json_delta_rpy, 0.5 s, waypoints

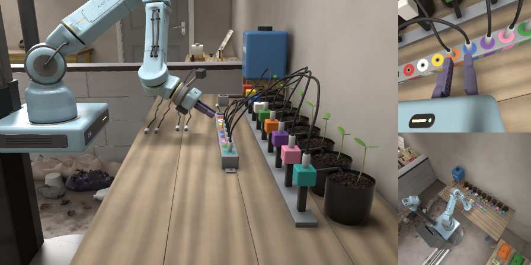R 560 -90 89, 84 -14 -53, -16 -99 0, 19. Base. Camera 529 -1088 359, 0 95 -31, 100 0 -1

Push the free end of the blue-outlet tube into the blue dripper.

{"arm": {"position": {"x": 5.4, "y": 118.9, "z": 12.6}, "rotation": {"roll": 2.7, "pitch": 16.3, "yaw": -29.2}}, "base": {"forward": 0.0, "left": -0.1, "turn_left": 0.0}}
